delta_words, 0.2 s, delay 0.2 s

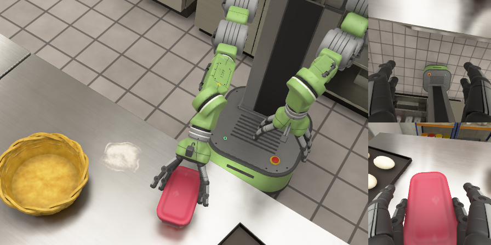R 90 1206 652, -25 65 -72, -94 1 34, 126, tips 18 -75 147, 18 74 147, -18 56 154, -18 -56 154. L 376 1168 801, 0 100 0, -90 0 44, 126, tips 18 74 147, 18 -74 147, -18 -74 147, -18 74 147. Camera 1295, 7 80 59, 100 -8 0

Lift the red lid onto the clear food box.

R right 5 up 69 away 18 tipaway 0t500500500i500500500m500515495r500485495 L right 1 up 1 away 1 tipaway 0
